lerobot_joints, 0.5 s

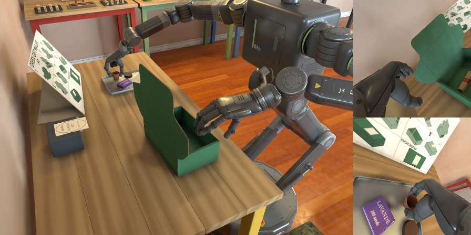R joints 66 72 -81 73 59 -43 47, 520 -582 817, 0 0 -100, 87 -50 0, 35, tips 15 20 124, 24 69 125, 6 71 125, -10 40 60, -21 40 55. L joints 85 82 -83 133 46 -42 51, 452 246 1010, 37 -14 -92, -86 31 -40, 73, tips 15 -3 124, 21 -91 126, 4 -91 125, -13 -91 122, -27 -92 108. Torso joints 279. Base. Camera 783 714 1463, -35 -73 -59, -90 43 -1
{"right_j1.pos": 66.3, "right_j2.pos": 72.0, "right_j3.pos": -80.8, "right_j4.pos": 73.4, "right_j5.pos": 59.3, "right_j6.pos": -42.7, "right_j7.pos": 46.7, "right_grip.pos": 36, "right_thumb_x.pos": 15.5, "right_thumb_y.pos": 20.4, "right_thumb_z.pos": 124.1, "right_index_x.pos": 23.6, "right_index_y.pos": 69.1, "right_index_z.pos": 125.4, "right_middle_x.pos": 6.2, "right_middle_y.pos": 70.8, "right_middle_z.pos": 125.4, "right_ring_x.pos": -9.5, "right_ring_y.pos": 40.0, "right_ring_z.pos": 60.2, "right_little_x.pos": -21.1, "right_little_y.pos": 39.7, "right_little_z.pos": 54.9, "left_j1.pos": 84.6, "left_j2.pos": 82.0, "left_j3.pos": -83.3, "left_j4.pos": 133.4, "left_j5.pos": 45.7, "left_j6.pos": -41.6, "left_j7.pos": 51.3, "left_grip.pos": 76, "left_thumb_x.pos": 15.2, "left_thumb_y.pos": -2.8, "left_thumb_z.pos": 124.3, "left_index_x.pos": 21.1, "left_index_y.pos": -90.8, "left_index_z.pos": 125.6, "left_middle_x.pos": 4.1, "left_middle_y.pos": -90.7, "left_middle_z.pos": 125.4, "left_ring_x.pos": -12.6, "left_ring_y.pos": -91.2, "left_ring_z.pos": 121.5, "left_little_x.pos": -27.3, "left_little_y.pos": -91.6, "left_little_z.pos": 108.3, "t1.pos": 278.7, "forward.pos": 0.0, "left.pos": 0.0, "turn_left.pos": 0.0}

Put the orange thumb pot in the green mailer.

{"right_j1.pos": 69.2, "right_j2.pos": 74.0, "right_j3.pos": -78.8, "right_j4.pos": 77.0, "right_j5.pos": 60.2, "right_j6.pos": -47.8, "right_j7.pos": 45.3, "right_grip.pos": 20, "right_thumb_x.pos": 15.6, "right_thumb_y.pos": 33.4, "right_thumb_z.pos": 122.2, "right_index_x.pos": 22.8, "right_index_y.pos": 63.6, "right_index_z.pos": 124.3, "right_middle_x.pos": 6.2, "right_middle_y.pos": 64.9, "right_middle_z.pos": 123.4, "right_ring_x.pos": -10.4, "right_ring_y.pos": 41.7, "right_ring_z.pos": 56.8, "right_little_x.pos": -21.4, "right_little_y.pos": 41.6, "right_little_z.pos": 50.9, "left_j1.pos": 84.6, "left_j2.pos": 82.0, "left_j3.pos": -83.3, "left_j4.pos": 133.4, "left_j5.pos": 45.7, "left_j6.pos": -41.5, "left_j7.pos": 51.3, "left_grip.pos": 76, "left_thumb_x.pos": 15.2, "left_thumb_y.pos": -3.2, "left_thumb_z.pos": 124.3, "left_index_x.pos": 21.1, "left_index_y.pos": -91.0, "left_index_z.pos": 125.6, "left_middle_x.pos": 4.1, "left_middle_y.pos": -90.2, "left_middle_z.pos": 125.3, "left_ring_x.pos": -12.6, "left_ring_y.pos": -91.3, "left_ring_z.pos": 121.4, "left_little_x.pos": -27.5, "left_little_y.pos": -92.3, "left_little_z.pos": 108.2, "t1.pos": 278.7, "forward.pos": -0.1, "left.pos": 0.1, "turn_left.pos": 0.0}
